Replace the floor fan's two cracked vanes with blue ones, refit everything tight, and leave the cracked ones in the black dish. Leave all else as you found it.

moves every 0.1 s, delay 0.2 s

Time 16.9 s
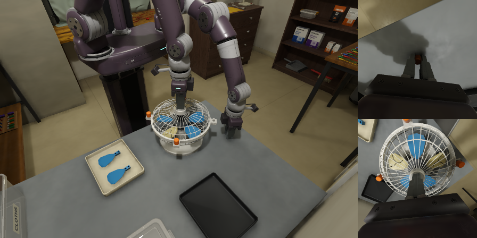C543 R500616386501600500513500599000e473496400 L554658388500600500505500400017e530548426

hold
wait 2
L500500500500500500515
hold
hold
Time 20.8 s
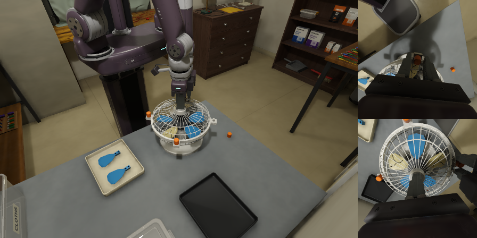C543 R501616386501600500513500599000e473496400 L505628418500600500599500488032e501503435

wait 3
L501499500
L501497500
L501495500
L501493500
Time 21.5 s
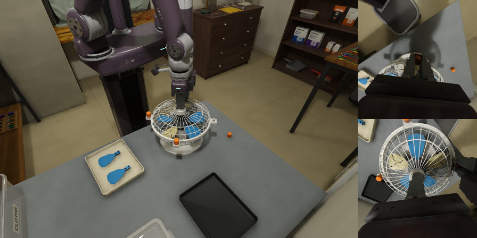C543 R501616386501600500513500599000e473495400 L505628418500600500599500488017e501503435

L501491500
L500488500
L500492500
L501493500
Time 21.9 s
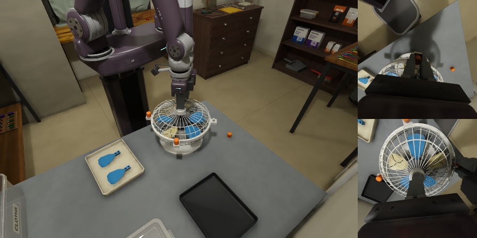C543 R501616386501600500513500599000e473496400 L505625418500600500599500488017e500501437

hold
L501499500
hold
hold
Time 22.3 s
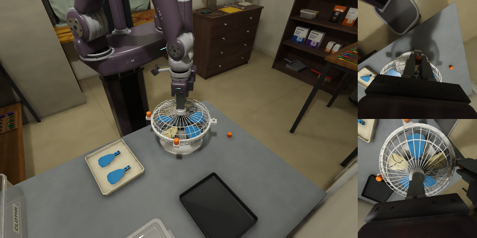C543 R501616386501600500513500599000e473496400 L505623418500600500599500488017e500499438

R499500501 L504496503500502501500
R496492501 L508493508500505501500
R486490502 L514501518500509500500
R472494505500500500532 L519514527499513499500
R459501506 L519528529500515500500
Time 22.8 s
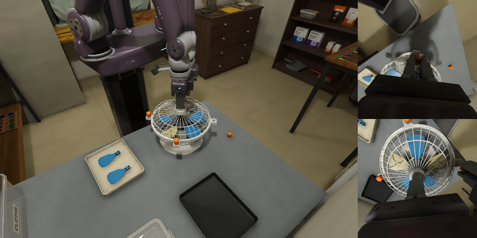C543 R500614386500600500513500599000e470493401 L508621420499600500598501483017e503498441

R451507506 L517540524500516500500
R449509505 L513548516499517500500
R452509505 L507552510499517500500
R466511504 L503548506500514499500
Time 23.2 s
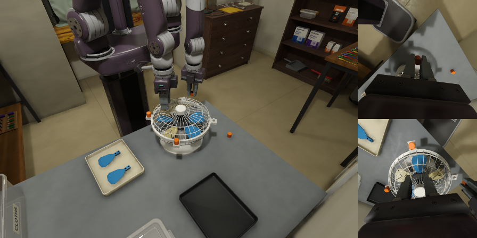C543 R481615389500600500513500599032e463490398 L516636431500600500592500460017e515512436

R481512503 L501542504499510499500
R492508502 L500531503499506500500
L500518501
L499508501
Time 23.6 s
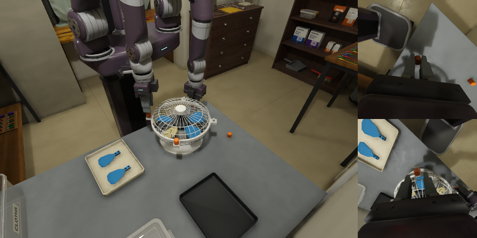C543 R468620390500600500513500599032e463493395 L518656433500600500583501444017e519530432

hold
hold
hold
hold
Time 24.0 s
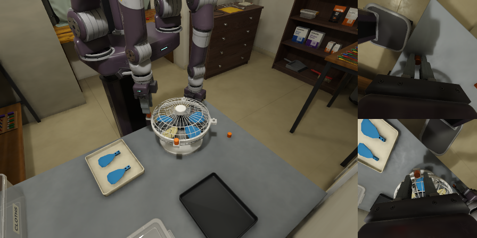C543 R468620390500600500513500599032e463493395 L518659433500600500582500443017e519532431

hold
L500499501500500500500
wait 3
L499500500500500500515
hold
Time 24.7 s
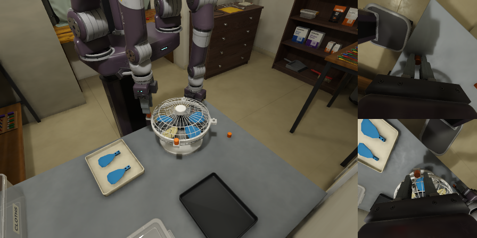C543 R468620390500600500513500599032e463493395 L518658433500600500582500443017e519532431

L499499501
L499493501500499500500
L499484501500498500526
L499471499500496500500
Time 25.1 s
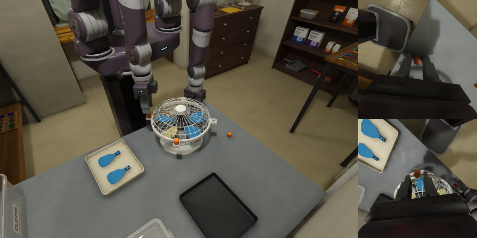C543 R468620390500600500513500599032e463493395 L518657433500600500583500444032e519531431

L498458496500493500500
L497450491501491500500
L495448486501491500500
Re499500500 L493451480500491500500e481457510
